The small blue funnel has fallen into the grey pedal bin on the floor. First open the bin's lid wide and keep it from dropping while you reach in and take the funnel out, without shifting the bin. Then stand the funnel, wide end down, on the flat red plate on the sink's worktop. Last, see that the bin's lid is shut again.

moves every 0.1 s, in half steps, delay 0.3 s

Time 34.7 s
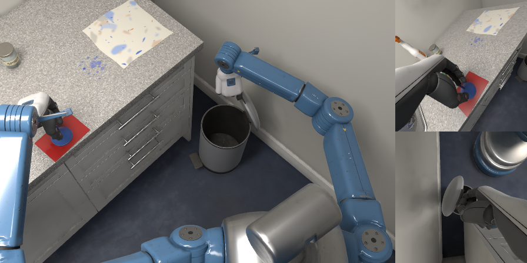C563 R551864495498574567521566428000t547611634i541656672m507557591r486553583l469553577e634811419 L404783392513599494534490407040t521465676i534404678m508404678r486444591l469443581e407751260

Lt500509500i500491500m500491500l501501501
Lt501505500l501501501
Lt501501500
Ll500501501
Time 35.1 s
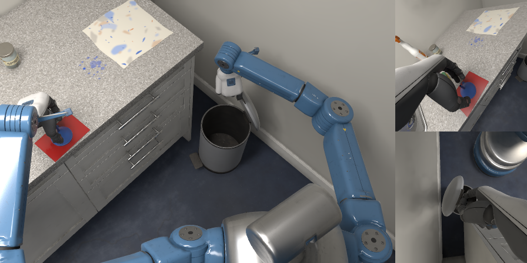C563 R551864495498574567521566428000t547611634i541656672m507557591r486553583l469553577e634811419 L404783392513599494534490407067t521478676i534390678m509390678r486443594l469444583e407751260

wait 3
L502494499
L502478499
L503456496
L508440494e504480513
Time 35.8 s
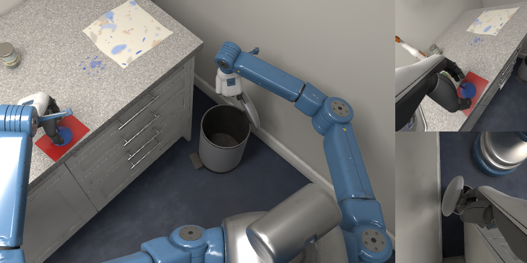C563 R551864495498574567521566428000t547611634i541656672m507557591r486553583l469553577e634811419 L404782392513599494534490407070t522479676i534388678m509388678r486443594l469445585e407751261

L514432488503500501500
L532430471508500503500
L550428453513500505500
L563430442517500507500
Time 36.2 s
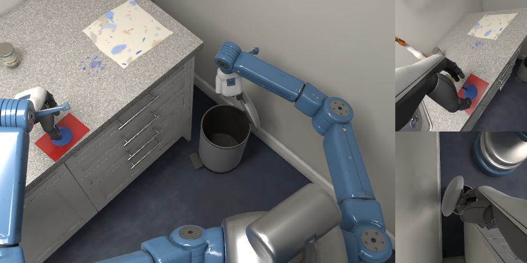C563 R551864495498574567521566428000t547611634i541656672m507557591r486553583l469553577e634811419 L405772391513599495534491407070t522479676i534388678m509388678r486443594l469445585e409747262

L563436442516500505500
L552448452513502505500e521504456
L539460465510502502500
L522478482
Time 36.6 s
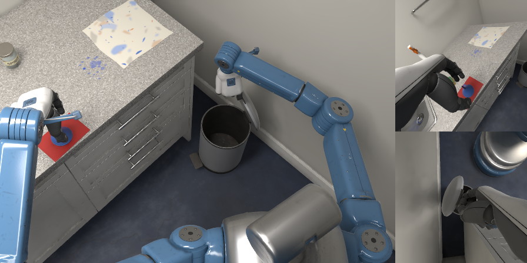C563 R552864495498574567521566428000t547611634i541656672m507557591r486553583l469553577e634811419 L416758381508600506535503406070t522479676i534388678m509388678r486443594l469445585e414748250

hold
L502500499499500498500
hold
R500498496
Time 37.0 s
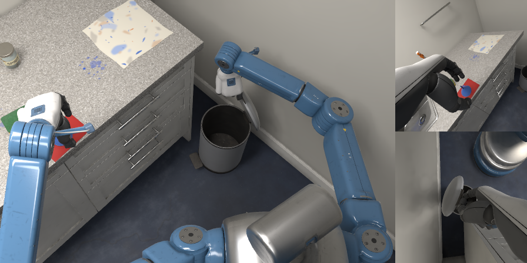C563 R551864495498574567521566428000t547611634i541656672m507557591r486553583l469553577e634811419 L421753377506599510534508406070t522479676i534388678m509388678r486443594l469445585e416748245

R488502490503498501500
R476508483504496500500
R464512477507496501500
R461516475509496500500 L501496497
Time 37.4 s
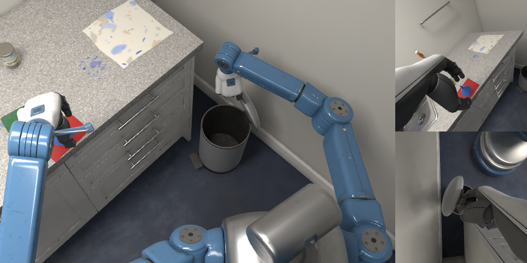C563 R550864495497574567521566428000t547611634i541656672m507557591r486553583l469553577e634811419 L421753377507599510534507406070t522479676i534388678m509388678r486443594l469445585e416748245

R456520470510494502500
R452524466512492501500
R448532461513492503500
R442542459515490504500
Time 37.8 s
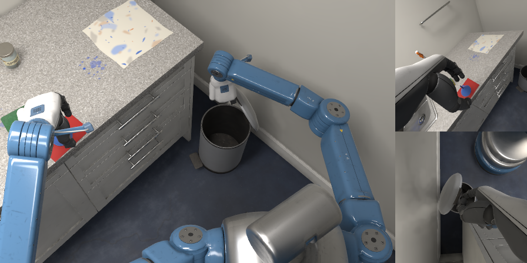C563 R542868490495570571523570433000t547611634i541656672m507557591r486553583l469553577e631814419 L421753377507599510534507406070t522479676i534388678m509388678r486443594l469445585e416748245

R441554458515490504500
R442562455516488505500
R447568455516488505500
R452576457518488505500 L504498498
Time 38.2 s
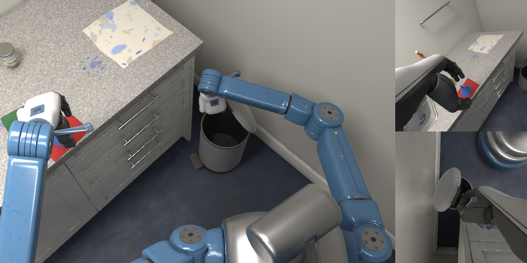C563 R530877482489562578526577442000t547611634i541656672m507557591r486553583l469553577e627819417 L421753377507599510534507406070t522479676i534388678m509388678r486443594l469445585e416748245

R458580460517486507500
R466582463517486507500
R477580467517488507500
R481578471514488506500
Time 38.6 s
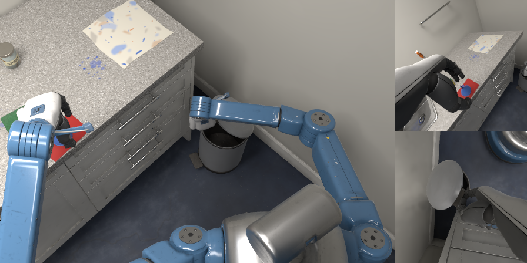C563 R518892474481551584527585455000t547611634i541656672m507557591r486553583l469553577e624829415 L421753377507599510534507406070t522479676i534388678m509388678r486443594l469445585e416748245

R489570477512488507500
R493562481510490506500
R499554485509492505500
R501546488509492505500
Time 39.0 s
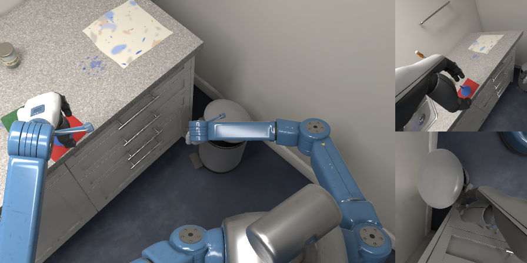C563 R513908468472540587526591467000t547611634i541656672m507557591r486553583l469553577e624839411 L421753377507599510534507406070t522479676i534388678m509388678r486443594l469445585e416748245

R502540490506492504500
R503534492506494504500
R504530494
R504528494503496501500i500499500
